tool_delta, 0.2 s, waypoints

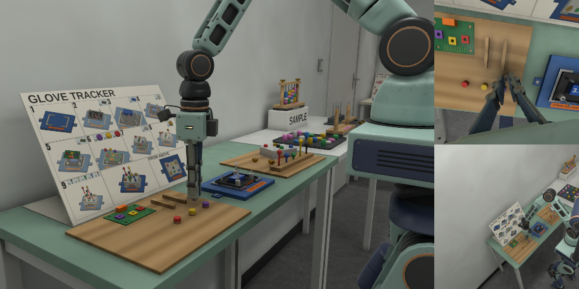R -51 283 801, -1 100 0, 19 1 98, 12. Base. Camera 1147, 0 22 98, 100 -1 0

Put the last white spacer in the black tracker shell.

R497514467500500499488 B500500500
